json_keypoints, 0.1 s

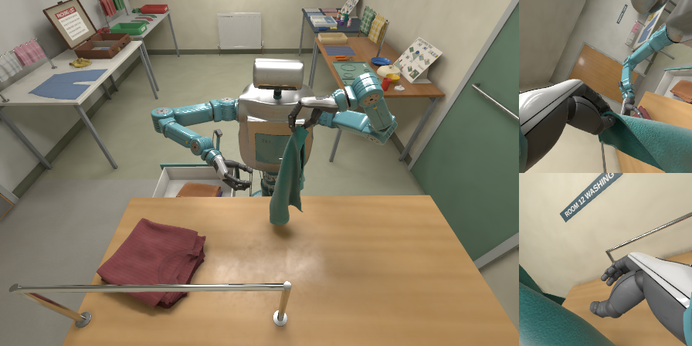R 516 -79 1176, 0 96 -30, 100 0 1, 46, tips 15 17 124, 21 77 125, 4 78 125. L 461 74 1355, 26 -45 -86, 20 89 -40, 0, tips 17 -40 123, 20 -55 124, 5 -53 123. Base. Camera 1086 24 1793, -69 -8 -72, -10 99 -1
{"right": {"points": [515.6, -193.8, 1211.6, 483.1, -79.1, 1175.9, 549.1, -79.2, 1176.5], "thumb": [14.6, 16.5, 124.0], "index": [21.5, 77.5, 125.0], "middle": [4.2, 77.7, 125.0]}, "left": {"points": [430.1, 127.5, 1458.0, 462.9, 82.6, 1351.2, 458.8, 64.8, 1359.3], "thumb": [16.5, -40.5, 123.0], "index": [20.3, -55.2, 124.3], "middle": [4.7, -53.0, 123.2]}, "base": [0.0, 0.0, 0.000]}

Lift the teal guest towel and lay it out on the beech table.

{"right": {"points": [513.9, -198.8, 1209.6, 483.1, -83.5, 1173.9, 549.6, -84.8, 1174.5], "thumb": [14.7, 16.2, 124.0], "index": [21.4, 76.8, 125.0], "middle": [4.3, 77.8, 125.0]}, "left": {"points": [427.8, 125.5, 1458.5, 468.6, 85.5, 1352.5, 465.5, 67.2, 1360.1], "thumb": [17.3, -56.9, 116.1], "index": [19.9, -43.9, 119.5], "middle": [4.9, -50.0, 121.8]}, "base": [-0.2, -0.1, 0.000]}
